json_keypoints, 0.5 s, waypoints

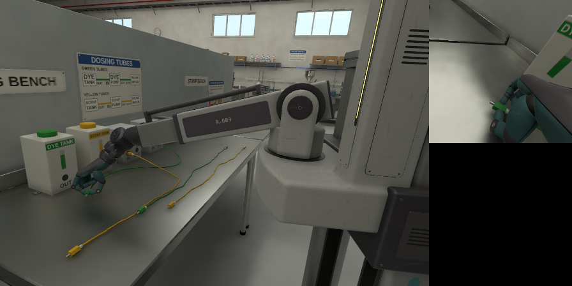R 705 -51 14, -7 25 -97, 97 26 0, 0, tips 18 35 105, 19 59 104, 7 32 70, -8 29 64, -17 31 56. Base. Camera 212 652 443, 9 -96 -27, -99 -11 6
{"arm": {"points": [713.2, -80.9, 129.5, 695.7, -53.4, 13.6, 715.0, -48.2, 13.6], "thumb": [17.9, 35.0, 105.1], "index": [19.1, 59.4, 103.9], "middle": [6.7, 32.0, 69.9], "ring": [-7.7, 28.8, 63.8], "little": [-16.7, 31.0, 55.9]}, "base": [0.0, 0.0, 0.000]}

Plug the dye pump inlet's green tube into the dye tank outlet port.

{"arm": {"points": [704.2, -81.9, 143.4, 695.6, -50.6, 27.4, 715.6, -52.2, 27.2], "thumb": [18.5, 43.8, 97.3], "index": [20.4, 50.7, 99.8], "middle": [6.7, 32.9, 69.7], "ring": [-7.9, 29.1, 62.6], "little": [-16.7, 31.0, 56.9]}, "base": [0.0, 0.5, 0.000]}
